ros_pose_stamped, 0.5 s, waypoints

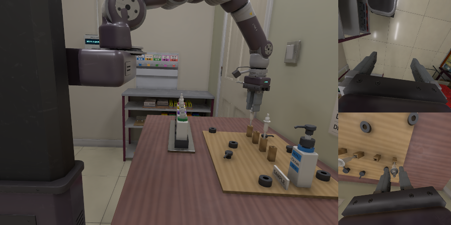R 257 -663 132, 0 0 -100, 95 31 0, 26. L 442 245 273, 0 0 -100, 0 100 0, 94. Base. Camera -554 -312 310, 97 -2 -25, -1 -100 4
right_pose: {position: {x: 0.2569, y: -0.6625, z: 0.1320}, orientation: {x: 0.585, y: 0.811, z: -0.001, w: 0.001}}
right_gripper: {position: 0.0257}
left_pose: {position: {x: 0.4423, y: 0.2449, z: 0.2730}, orientation: {x: 0.000, y: -1.000, z: 0.000, w: 0.001}}
left_gripper: {position: 0.0940}
base: {forward: 0.0000, left: 0.0000, turn_left: 0.000}

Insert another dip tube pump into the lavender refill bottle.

right_pose: {position: {x: 0.2567, y: -0.6625, z: 0.1372}, orientation: {x: 0.585, y: 0.811, z: -0.001, w: 0.001}}
right_gripper: {position: 0.0077}
base: {forward: 0.0000, left: 0.0001, turn_left: 0.000}
